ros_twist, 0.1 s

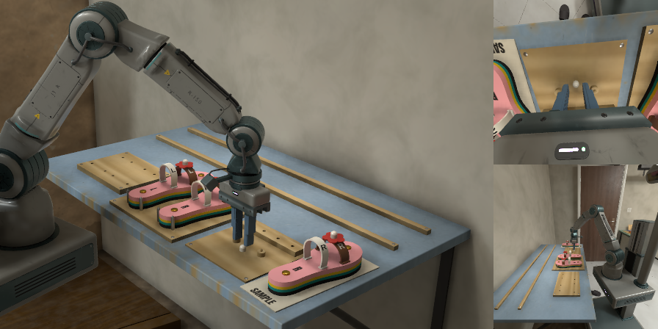R 282 -457 38, 0 0 -100, 21 98 0, 26. Base. Camera -775 -1236 719, 75 55 -37, 60 -80 3

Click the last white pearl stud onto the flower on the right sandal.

twist: {linear: {x: 0.005, y: 0.002, z: -0.046}, angular: {x: 0.00, y: 0.00, z: 0.00}}
gripper: {position: 0.026}
cmd_vel: {linear: {x: 0.000, y: 0.000}, angular: {z: 0.00}}
